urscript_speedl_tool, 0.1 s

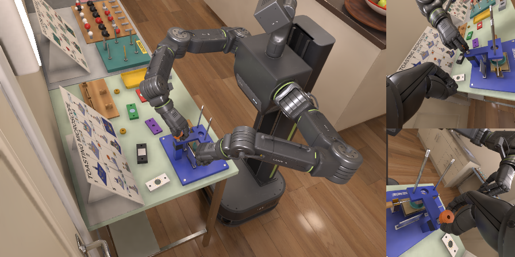R 4 880 717, 0 100 1, 82 0 -57, 27, tips 13 18 105, 21 57 106, 6 58 105, -9 36 47, -18 35 43. L 95 844 575, 0 100 0, 92 0 -39, 0, tips 12 -35 104, 20 -42 105, 5 -42 105, -8 -35 51, -18 -34 46. Base. Camera 1046, 5 76 64, 100 -6 0

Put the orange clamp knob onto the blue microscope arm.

speedl(in_tool([0.000, -0.004, 0.029, 0.00, 0.00, 0.00]), a=5) # right
rq_move(217) # right
set_thumb([0.000, 0.000, 0.000]) # right
set_index([0.000, 0.000, 0.000]) # right
set_middle([0.000, 0.000, 0.000]) # right
set_ring([0.000, 0.000, 0.000]) # right
set_little([0.000, 0.000, 0.000]) # right
speedl(in_tool([0.000, 0.000, 0.000, 0.00, 0.00, 0.00]), a=5) # left
rq_move(255) # left
set_thumb([0.000, 0.000, 0.000]) # left
set_index([0.000, 0.000, 0.000]) # left
set_middle([0.000, 0.000, 0.000]) # left
set_ring([0.000, 0.000, 0.000]) # left
set_little([0.000, 0.000, 0.000]) # left
set_base([0.000, 0.000, 0.00])
